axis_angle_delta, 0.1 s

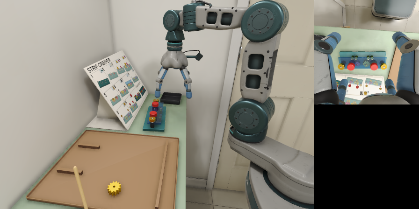R 453 -267 963, 0 0 -100, 62 79 0, 154, tips 0 -86 158, 87 0 158, 0 87 158, -87 0 158. Base. Camera 377 440 1232, 18 -88 -44, -98 -20 0

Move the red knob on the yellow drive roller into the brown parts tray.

position: 1.3 0.7 -1.2; rotation: -0.10 -0.37 0.92 0.1; gripper: 13.7; thumb: 0.0 1.1 -0.1; index: -1.0 0.0 -0.1; middle: 0.0 -1.0 -0.1; ring: 1.0 0.0 -0.1
